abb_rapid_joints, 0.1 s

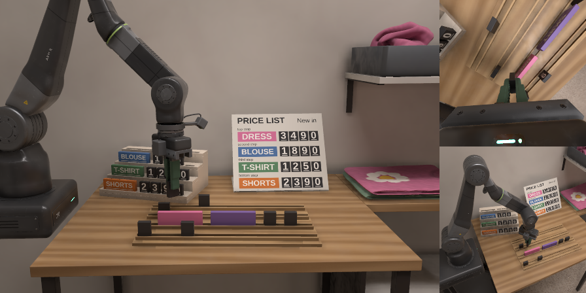R joints 7 35 99 0 45 -44, 479 -119 914, 0 0 -100, 60 -80 0, 11. Torso joints 465. Base. Camera 572 -1167 1225, 2 98 -20, 100 -3 -1
MoveAbsJ [7.2,35.1,99.3,0.0,45.4,-44.2], vmax, fine, tool0;
g_MoveTo 10.7;
Set_torso [464.9];
Set_base [0.0,0.0,0.0];

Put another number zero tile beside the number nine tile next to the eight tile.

MoveAbsJ [2.6,33.7,99.6,0.0,46.5,-56.1], vmax, fine, tool0;
g_MoveTo 0.0;
Set_base [-0.1,0.1,0.0];
